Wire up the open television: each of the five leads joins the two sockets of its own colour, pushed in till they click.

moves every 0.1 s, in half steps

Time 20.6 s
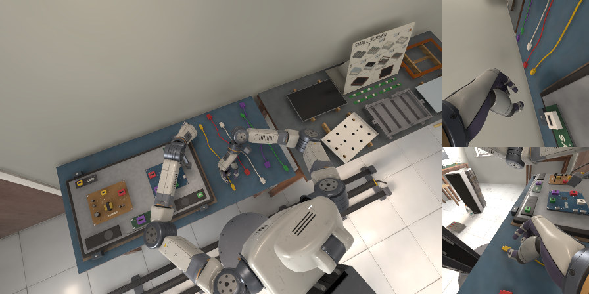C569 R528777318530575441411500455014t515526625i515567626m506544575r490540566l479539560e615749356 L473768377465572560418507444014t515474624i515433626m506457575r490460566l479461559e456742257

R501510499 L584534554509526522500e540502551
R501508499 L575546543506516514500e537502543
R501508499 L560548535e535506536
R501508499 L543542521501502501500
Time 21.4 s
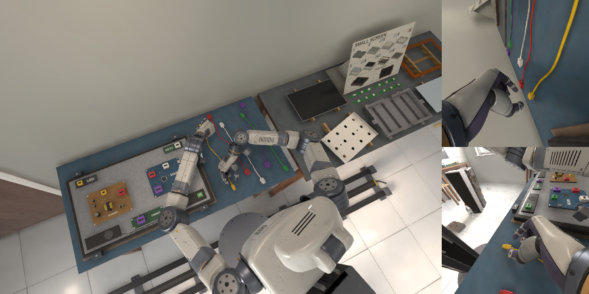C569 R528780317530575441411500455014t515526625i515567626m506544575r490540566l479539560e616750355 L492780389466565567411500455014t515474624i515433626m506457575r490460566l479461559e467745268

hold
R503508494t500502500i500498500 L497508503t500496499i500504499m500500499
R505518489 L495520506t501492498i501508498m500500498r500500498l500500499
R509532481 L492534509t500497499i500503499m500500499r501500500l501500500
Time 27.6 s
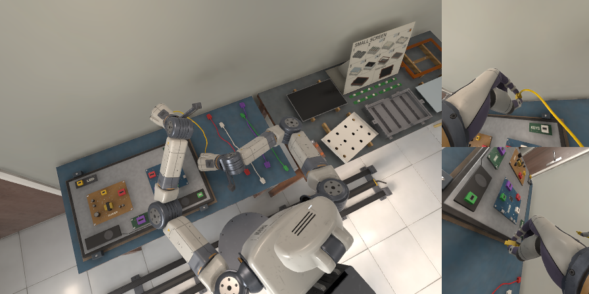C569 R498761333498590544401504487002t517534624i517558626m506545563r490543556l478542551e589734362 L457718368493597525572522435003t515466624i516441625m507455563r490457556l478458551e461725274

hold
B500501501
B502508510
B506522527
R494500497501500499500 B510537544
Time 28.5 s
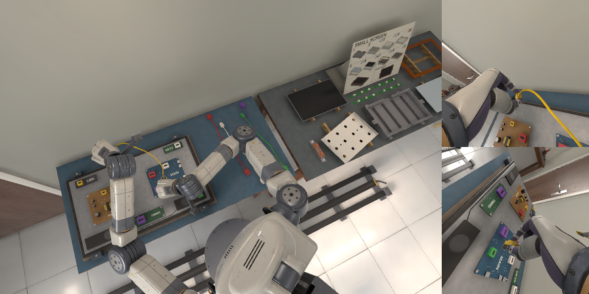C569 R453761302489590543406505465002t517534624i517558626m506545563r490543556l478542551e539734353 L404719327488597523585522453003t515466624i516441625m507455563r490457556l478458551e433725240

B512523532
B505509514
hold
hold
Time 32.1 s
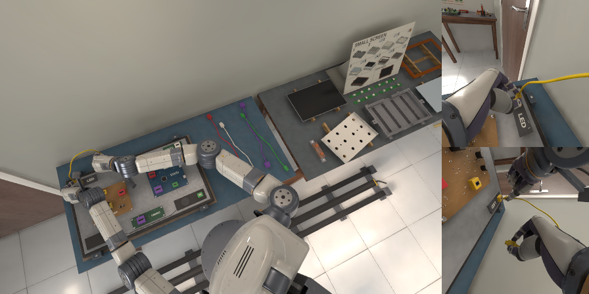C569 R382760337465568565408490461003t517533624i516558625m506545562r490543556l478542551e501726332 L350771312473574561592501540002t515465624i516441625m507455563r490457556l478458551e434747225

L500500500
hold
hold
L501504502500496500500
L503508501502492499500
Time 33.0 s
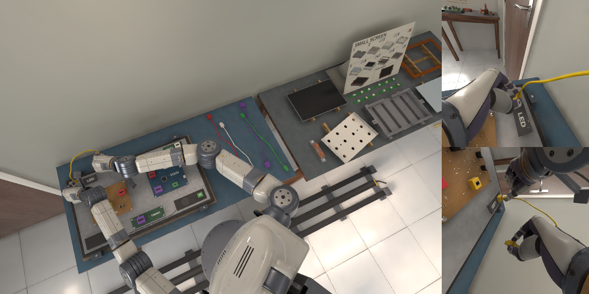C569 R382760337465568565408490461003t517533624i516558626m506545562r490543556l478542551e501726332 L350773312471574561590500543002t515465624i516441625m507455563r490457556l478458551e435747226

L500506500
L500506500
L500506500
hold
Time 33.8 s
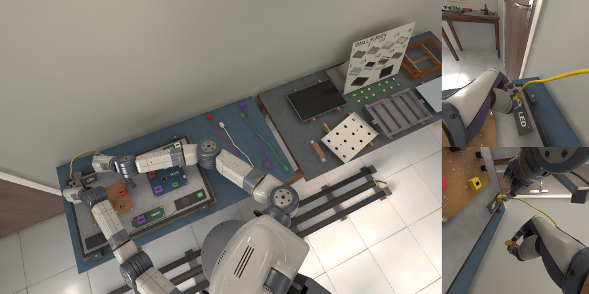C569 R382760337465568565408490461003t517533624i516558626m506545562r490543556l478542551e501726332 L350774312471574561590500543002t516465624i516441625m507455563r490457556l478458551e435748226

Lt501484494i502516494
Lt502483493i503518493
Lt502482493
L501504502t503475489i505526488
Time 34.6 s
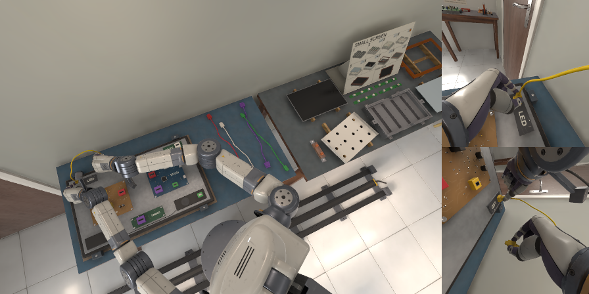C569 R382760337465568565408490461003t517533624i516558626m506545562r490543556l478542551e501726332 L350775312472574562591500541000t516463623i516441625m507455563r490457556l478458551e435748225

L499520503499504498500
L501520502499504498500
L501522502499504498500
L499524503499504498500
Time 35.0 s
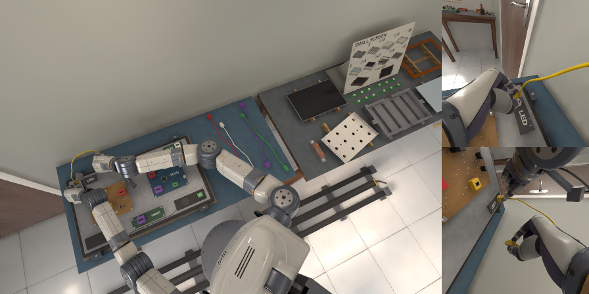C569 R382759337465567565408490461003t517533624i516558626m506545562r490543556l478542551e501726332 L350776312473574562592501539000t516463623i516441625m507455563r490457556l478458551e435748225

hold
hold
hold
L500510500499500498500t501486495i503515495
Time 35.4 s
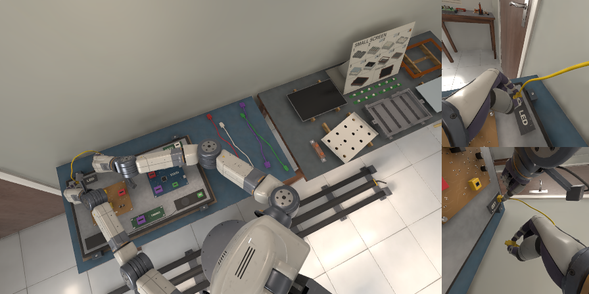C569 R383759337465567565408490461003t517533624i516558626m506545562r490543556l478542551e501726332 L350776312474573563593501538000t516463623i516441625m507455563r490457556l478458551e435749225

L499502498500500500500t500499500i500501500
R497504502 L497500499t500502500i500498500
L498498501t500504500i499496500
L500498500t500509500i499491500m500500502r500501502l500501501
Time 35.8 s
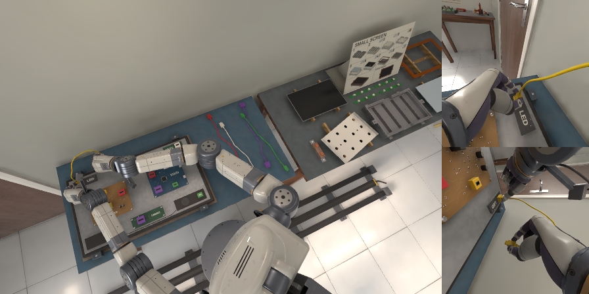C569 R382760337465568565408490461003t517533624i516558626m506545562r490543556l478542551e501726332 L350776312474573563593501538006t516467624i516438625m507455563r490457556l478458551e435749224

L501494497t499510500i499491500m500503504r501503503l501502505
L502486492t499507501i500495500m500501507r500501505l500501503
R501500497 L507476484i500499500m500500506r500501503l501502505
R499502487 L513464468m500500506r500499505l501501504e490512461
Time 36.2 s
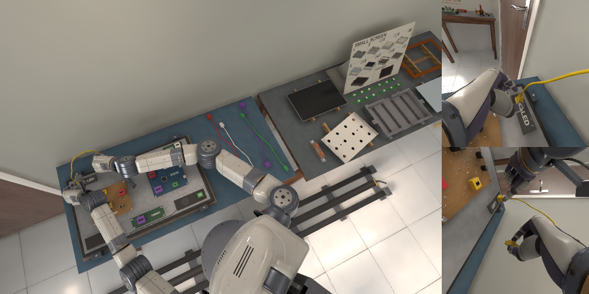C569 R382760337465568565408490461003t517533624i516558626m506545562r490543556l478542551e501726332 L351772309473573563592501538017t516476625i515431625m507457570r490459561l478460556e435750222

R498506473 L519456451m500500505r500501505
R496510448 L524460429m500500502r500501505
R495514426500498500500 L529472410m499499502r500500502l500500502
R494518405e479512466 L534482395r500500501
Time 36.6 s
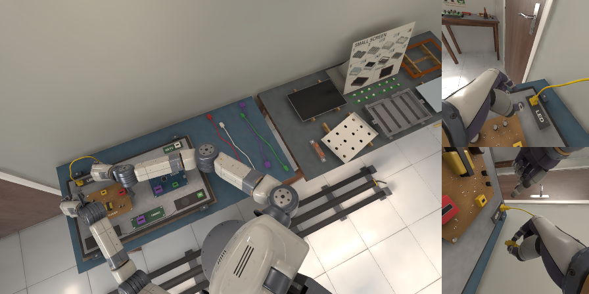C569 R381762326465568565409490460003t517533624i516558626m506545562r490543556l478542551e499728329 L356765295473573563592501538017t516476625i515431625m506457573r490460566l479461559e434756209

R492520395 L535490389
R492524395498500501500t499509497e473506456 L536494386e511526388
R494528405e473490463 L536492386e513518387
R495528430e476482472 L537488388e517510386
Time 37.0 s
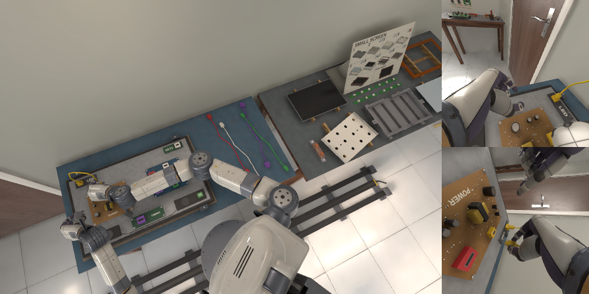C569 R380767306464568564409490460003t516533624i516558626m506545562r490543556l478542551e494729321 L364763272473573563592501538017t516475625i515431625m506456574r490460566l478461560e436761187

R498526450e483492475 L538484390e519502390
R499522475 L535476392e521492393
R500518488 L531474401e519486401
R501510497500498500500 L524478424
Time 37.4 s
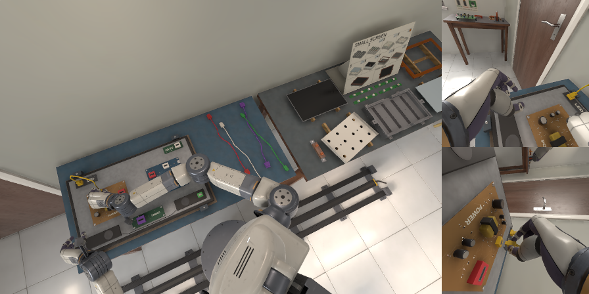C569 R380771301464568564409490460003t516533624i516558626m506545562r490543556l478542551e492729317 L370759252473573563592501538017t516475625i515431625m506456574r490460566l478461560e440761166

L516486450
L508492474
hold
hold
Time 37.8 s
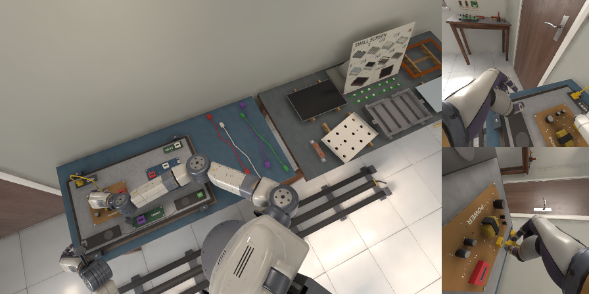C569 R380771301464568564409490460003t516533624i516558626m506545562r490543556l478542551e492729317 L372757247474573563593501538017t516475625i515431625m506456574r490460566l478461560e442759159

hold
R498502501t501509498i502491497
R500506500497500499500t500508498i501492497
R500508500m500500501r500500501
R501508502i501493497r500499501l501499501
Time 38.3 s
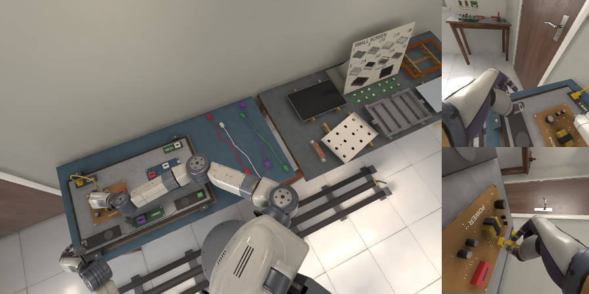C569 R380772301464569563409489460003t516533624i516558625m506545563r490543556l478542551e492729317 L372757247474573563593501538017t516475625i515431625m506456574r490460566l478461560e442759159

R500508500t500507499i501493498m500500502
R500508500r500499501
R500506500i501493498
R500506500m500499501r500500501l500500501
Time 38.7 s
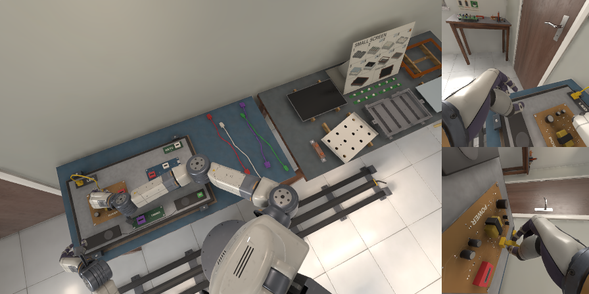C569 R380774301464569563409489460003t516533625i516558626m507545564r490542557l478541552e492730316 L372757247474573563593501538017t516475625i515431625m506456574r490460566l478461560e442759159

hold
hold
R500504500t501507498m500500501
hold
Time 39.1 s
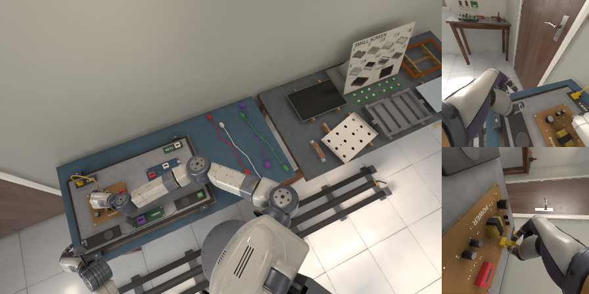C569 R380774301464569563409489460002t516533625i516558625m507544565r490542558l478541553e492730316 L372757247474573563593501538017t516475625i515431625m506456574r490460566l478461560e442759159

Rt501508498i501492498
Rt501509497i501491497m500501499r500500499l501500499
Rt502511497i502489497m500501498r500501499
R498504501t502517494i503483493m500500499
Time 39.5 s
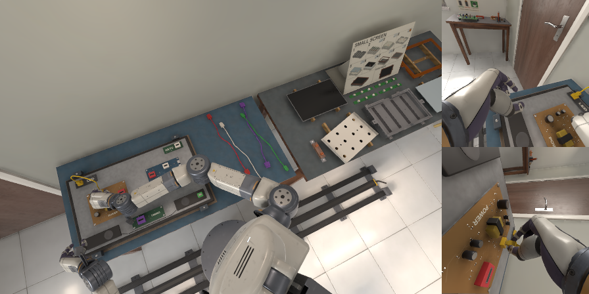C569 R380774301464569563409489460002t516534625i516558626m507545564r490543557l479541552e492730316 L372757247474573563593501538017t516475625i515431625m506456574r490460566l478461560e442759159

R499508503t503526489i505475488
R500512504500502500500t504528488i506473486m500500499r500500499
R500516504t504528488i506473487l500500499
R500518504 L498500501
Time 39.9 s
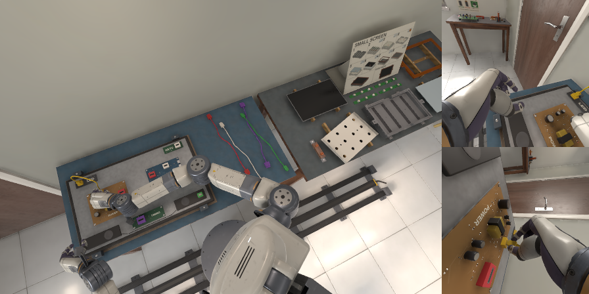C569 R380775301464568563409489460001t516535624i516557625m507545563r490543557l478541551e492731316 L372757247473573563593501538017t516475625i515431625m506456574r490460566l478461560e442759159

R500522504499502498500
R500524507
R501522506501504497500
R502522508
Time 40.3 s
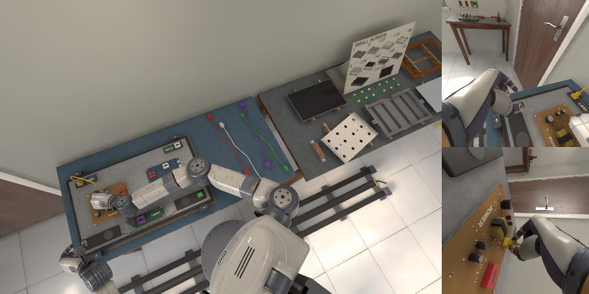C569 R380776301465568564408489461000t514536624i516559626m507545563r490542556l478541551e492732315 L372757247473573563593501538017t516475625i515431625m506456574r490460566l478461560e442759159

hold
Rt508525489i506471486m500500499r500501499l500501500
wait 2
R500510504499500498500t504513496i503485495 L490504495495506503500
R497502499500500500500t499500500i500499500m500500501r500499500l500499500 L479506489489512509500
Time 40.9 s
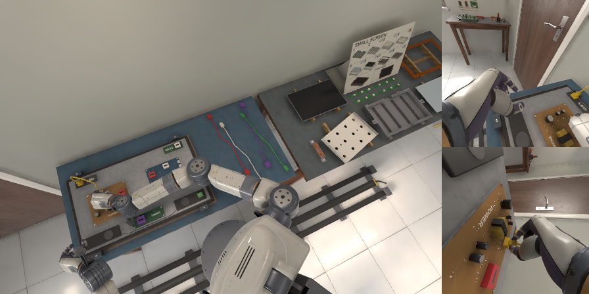C569 R380776301465568564408489461001t514536624i516559626m507545563r490543556l478542551e492732315 L372757247474574562593502537017t516475625i515431625m506456574r490460566l478461560e442759158

R497500499t500498500i500502500 L466508479482522516500
R497500499t500496500i499504500 L458510474473532521500
R500498500t500491500i499510499m500500502r500499502l500500501 L461510479467544527500
R501494497t501489500m500498504r500499504l501497503 L474510495463552532500
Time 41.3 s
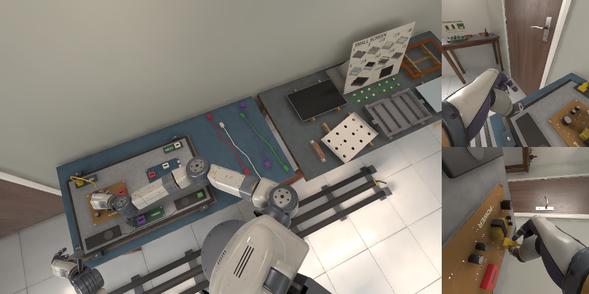C569 R380776301465568564408489461008t513531624i515564626m507545564r490542556l478541551e492732315 L365759242476580555597520515017t516475625i515431625m506456574r490460566l478461560e440752150

R504488495t502493500i500506499m500497505l501498505 L497508523462556533500
R508482490t501498500i500501500m500499506r500499506l501499503 L519506550463558532500
R517472482m499500506r500499505l501500502 L537504569465560531500
R528462476499500498500m500500503r500499505l500500502 L547504577469560530500e472472515
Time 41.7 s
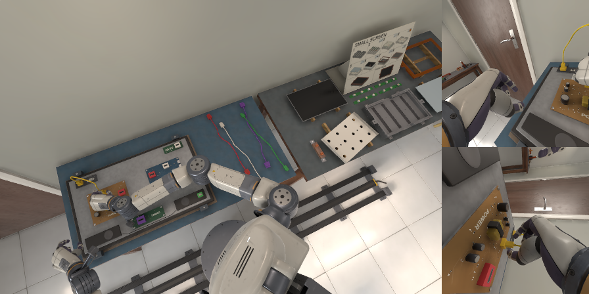C569 R381773299465568564408489461016t515525624i515569625m507543571r490540563l479539555e493731316 L367761249476587542587538470017t516475625i515431625m506456574r490460566l478461560e436744148

R545454475497500495500m500500502r500500502 L552504581471564529500e470472520
R565452479494498490500m500501502r500500502l500500502 L552504581472564531500e467474527
R585454490490498487500e532478565 L552504581475566532500e469478533
R599458498485498483500l501500502 L552504581478566532500e468478536
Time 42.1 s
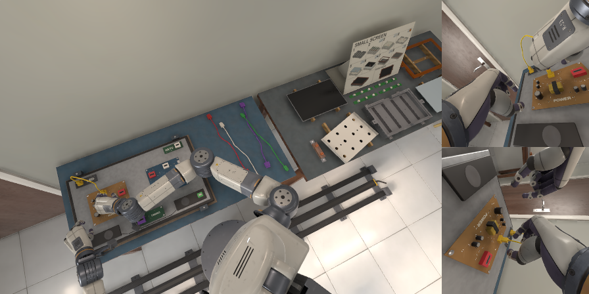C569 R393764294468572561408492461016t515525624i515569625m506543573r490540566l478539558e496728325 L377762265474590536556544430017t516475625i515431625m506456574r490460566l478461560e430739153

R606460505483498480500 L552504581481564535500e470478539
R608462504482496478500 L551506579484564538500e471480544
R610462503482496478500l500500501 L552506578485562540500e471480548
R611464502482496478500 L552506578486562542500
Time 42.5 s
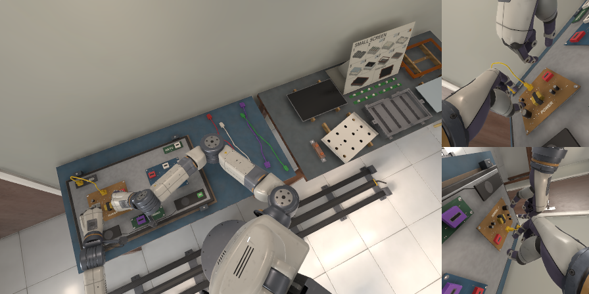C569 R415756294476583551409499459016t515525624i515569625m506544574r490540566l479539559e506724338 L387763281468587537509542410017t516475625i515431625m506456574r490460566l478461560e424735162

R610464503482496478500 L552506578486558546500
R610464503479496478500 L552506578486556551500
R610464503479496478500 L554506577486554553500
R609464501480496479500 L553508575485550552500
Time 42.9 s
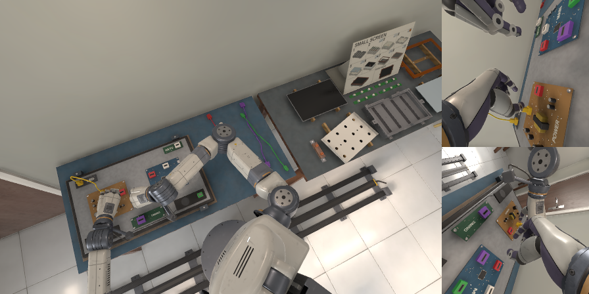C569 R437749294487591539410506456016t515525624i515569625m506544574r490540566l479539560e517722348 L397764297456578544461527412017t516475625i515431625m506456574r490460566l478461560e419733174

R600468502481496481500 L547508570485544549500
R585472502485496483500 L541506559488538545500
R562480502488496488500 L529504543490526534500
R539486499492498491500 L519502528495518522500
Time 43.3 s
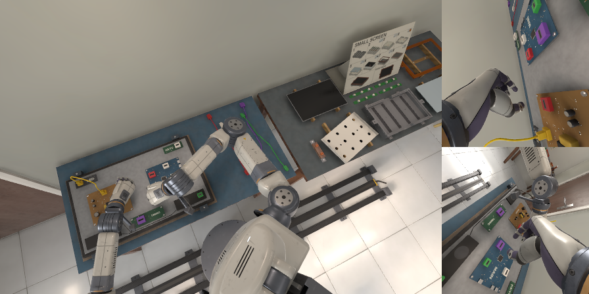C569 R455744294495595530413510452016t515525624i515569625m506544574r490540566l479539560e526720354 L405765309446567550435504424017t516475625i515431625m506456574r490460566l478461560e417731187

R519494500 L508502514
L502500503499504503500
hold
hold
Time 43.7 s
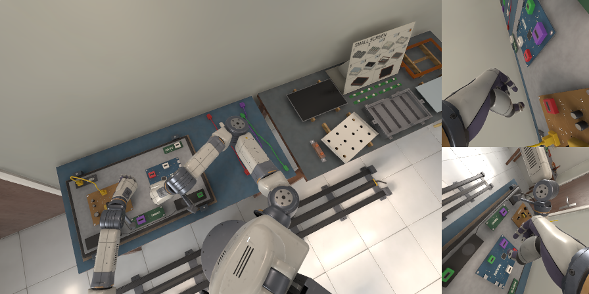C569 R457743294497596528413512452016t515525624i515569625m506544574r490540566l479539560e527720354 L406765311445565552432500427017t516475625i515431625m506456574r490460566l478461560e417730188

hold
B498496495
B492486482
B484473464
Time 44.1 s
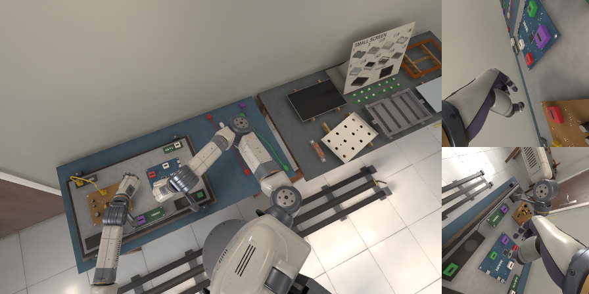C569 R462743298499596528412512455016t515525624i515569625m506544574r490540566l479539560e532720356 L411765316447566554429501429017t516475625i515431625m506456574r490460566l478461560e418730192

B478461448
B477454441
B479453440
B484459449
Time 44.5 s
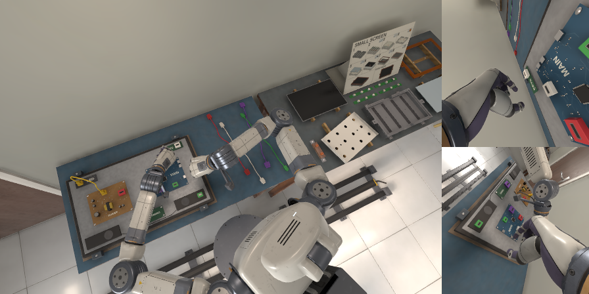C569 R497743321503596528405511471016t515525624i515569625m506544574r490540566l479539560e572720365 L451764348456566562418500442017t516475625i515431625m506456574r490460566l478461560e433731222

B490471464
B495486482
hold
hold
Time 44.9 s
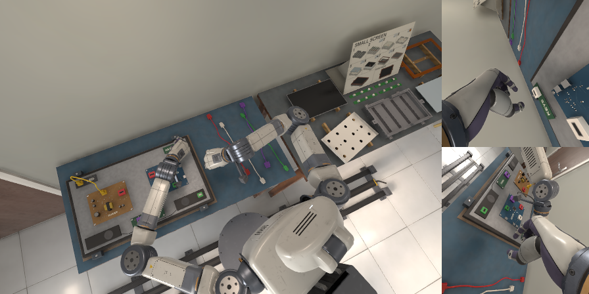C569 R507743326504596528404511475016t515525624i515569625m506544574r490540566l479539560e589720367 L461764355459565564416500446017t516475625i515431625m506456574r490460566l478461560e441731234

hold
hold
hold
hold
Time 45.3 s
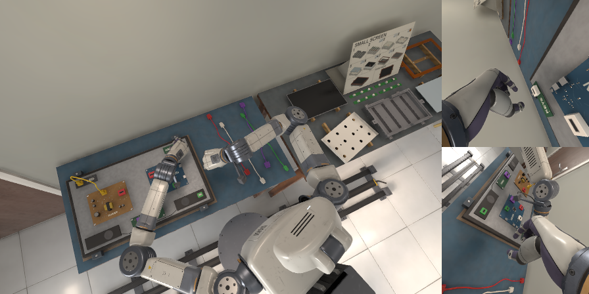C569 R506743326504596528404512475016t515525624i515569625m506544574r490540566l479539560e588720367 L461765355459565564416500446017t516475625i515431625m506456574r490460566l478461560e440731234

hold
hold
hold
hold
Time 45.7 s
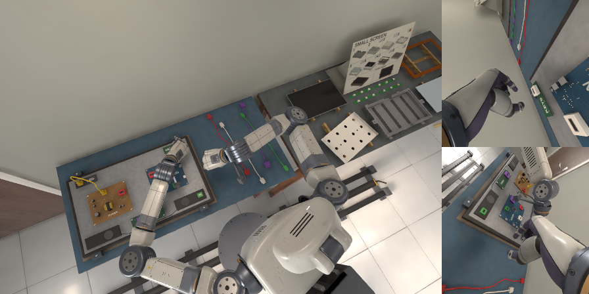C569 R506743326504596528404512475016t515525624i515569625m506544574r490540566l479539560e589720367 L461765355460565564416500446017t516475625i515431625m506456574r490460566l478461560e440731234

R507494501496500499500t500497500i500503500 L507500507t500503500i500497500
R517488503491498497500 L513502515
R531476508484496493500 L523506528
R545470511479494490500 L532508539
